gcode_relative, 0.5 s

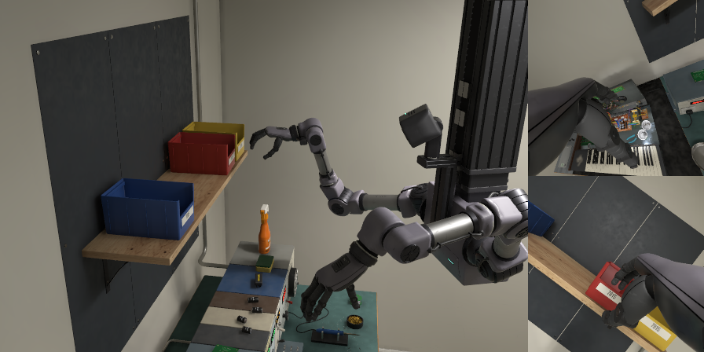R 596 -526 90, 63 -11 -77, 76 -14 64, 50, tips 15 14 125, 23 79 125, 5 79 125, -14 80 122, -35 80 109. L 592 425 17, 0 0 -100, -100 0 0, 96, tips 15 12 123, 26 -105 124, 5 -106 125, -16 -106 122, -40 -102 103. Base. Camera 920 1400 705, -16 -92 -35, -98 17 0

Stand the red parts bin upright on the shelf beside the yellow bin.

M2
